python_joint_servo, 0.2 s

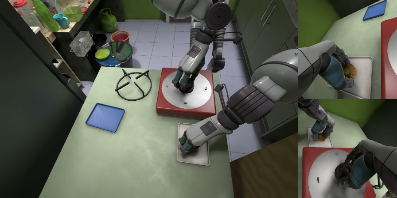R joints -26 139 55 122 -114 85 -58, 706 -193 110, 1 -1 -100, 75 -66 2, 49, tips 21 24 153, 30 93 155, 6 93 154. L joints 114 10 -81 59 83 -52 -9, 937 -159 25, 1 -2 -100, -57 82 -2, 48, tips 21 -23 153, 31 -92 155, 6 -91 154. Torso joints 292. Camera 1120 -258 602, -53 -16 -84, -15 98 -9
right.servo_j([-0.453, 2.421, 0.959, 2.125, -1.988, 1.478, -1.015])
right.gripper.move(0.049)
right.move_thumb(0.021, 0.024, 0.153)
right.move_index(0.030, 0.093, 0.155)
right.move_middle(0.006, 0.093, 0.154)
left.servo_j([1.995, 0.174, -1.412, 1.032, 1.441, -0.912, -0.154])
left.gripper.move(0.048)
left.move_thumb(0.021, -0.023, 0.153)
left.move_index(0.031, -0.092, 0.155)
left.move_middle(0.006, -0.091, 0.154)
torso.move(0.292)

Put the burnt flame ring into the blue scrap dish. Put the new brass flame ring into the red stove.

right.servo_j([-0.417, 2.394, 0.956, 2.113, -1.966, 1.471, -1.066])
right.gripper.move(0.034)
right.move_thumb(0.024, 0.056, 0.145)
right.move_index(0.029, 0.072, 0.150)
right.move_middle(0.007, 0.082, 0.151)
left.servo_j([1.993, 0.173, -1.412, 1.032, 1.439, -0.907, -0.155])
left.gripper.move(0.033)
left.move_thumb(0.024, -0.055, 0.145)
left.move_index(0.030, -0.069, 0.150)
left.move_middle(0.006, -0.080, 0.151)
